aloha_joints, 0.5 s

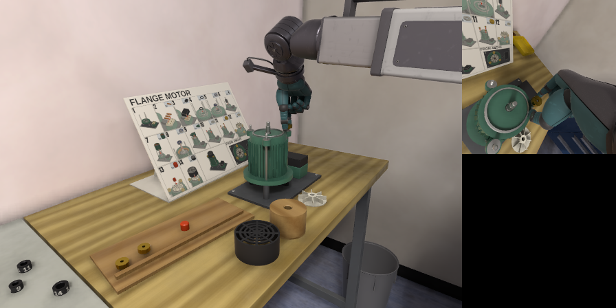R joints 9 95 82 -32 -80 68, 643 -187 1009, -1 3 -100, 25 -97 -3, 12, tips 15 26 122, 15 73 123, 7 33 71, -7 29 65, -17 31 57. Torso joints 667. Base. Camera 296 501 1194, 58 -74 -33, -80 -60 -4
[0.160, 1.651, 0.082, -0.567, -1.404, 1.187, 0.13, 0.015, 0.026, 0.122, 0.015, 0.073, 0.123, 0.007, 0.033, 0.071, -0.007, 0.029, 0.065, -0.017, 0.031, 0.057, 0.667, 0.000, 0.000, 0.000]

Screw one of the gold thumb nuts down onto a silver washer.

[0.161, 1.652, 0.074, -0.564, -1.405, 1.184, 0.12, 0.015, 0.025, 0.122, 0.016, 0.067, 0.122, 0.006, 0.035, 0.083, -0.008, 0.031, 0.074, -0.017, 0.031, 0.068, 0.667, 0.000, 0.000, 0.000]
